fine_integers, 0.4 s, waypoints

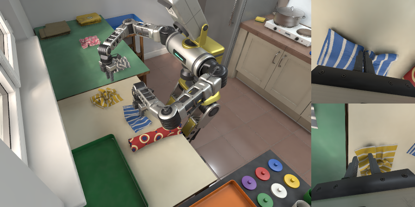R 417 -318 97, 0 0 -100, -35 94 0, 29. L 343 -7 14, 0 0 -100, -6 100 0, 4. Base. Camera 645 728 919, -33 -61 -72, -88 47 0
41709,-31807,9747,-5639,30862,-41,2878,34279,-667,1436,-867,31400,-31,432,0,0,0

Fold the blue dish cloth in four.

41730,-31796,9760,-5640,30866,-42,2878,34236,-684,2125,-489,31467,24,564,16,10,2
